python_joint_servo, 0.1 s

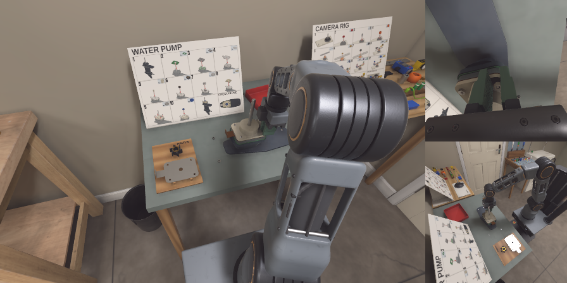R joints 23 13 108 3 59 -109, 444 -155 97, 2 3 -100, -100 9 -2, 15. Torso joints 424. Base. Head -14 49. Camera 16 147 590, 64 -16 -75, -25 -97 0
arm.servo_j([0.400, 0.220, 1.885, 0.045, 1.026, -1.900])
arm.gripper.move(0.015)
torso.move(0.424)
base.move(0.000, 0.000, 0.000)
head.move(-0.249, 0.848)

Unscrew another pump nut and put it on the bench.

arm.servo_j([0.401, 0.200, 1.913, 0.045, 1.016, -1.360])
